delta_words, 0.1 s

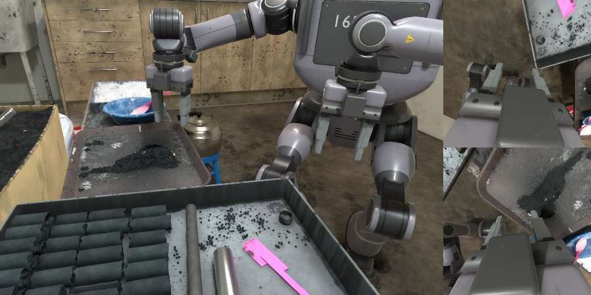R -112 255 673, 0 100 1, -95 0 31, 57. L 229 245 506, -4 100 0, -96 -4 28, 60. Camera 402, 1 44 90, 100 -3 0

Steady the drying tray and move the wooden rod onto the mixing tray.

R right 14 down 13 near 47 ccw 5 close 9 L left 11 down 15 ccw 6 tipleft 1 close 9
